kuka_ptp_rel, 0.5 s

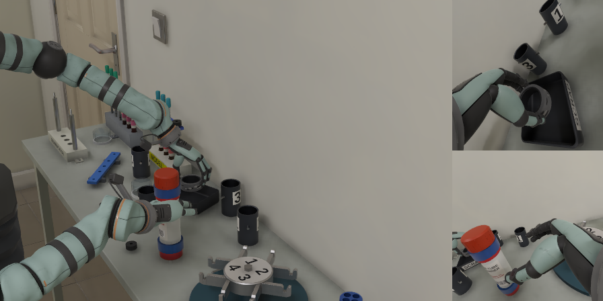R joints 4 29 -20 110 50 -40 70, 454 -126 990, 21 84 -50, 97 -24 1, 73, tips 13 -3 104, 17 83 105, 3 83 105. L joints 62 37 -86 55 91 -27 10, 598 192 884, 0 0 -100, -88 48 0, 51, tips 12 -8 105, 19 -71 105, 3 -72 105. Torso joints 385. Base. Camera 131 -1403 1712, 31 86 -41, 94 -34 -2

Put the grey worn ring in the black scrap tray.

R: GRIP(73.2)
L: PTP_REL {A1 -4.74, A2 -6.85, A3 5.00, A4 -11.74, A5 6.33, A6 1.27, A7 -14.48}
L: GRIP(36.1)
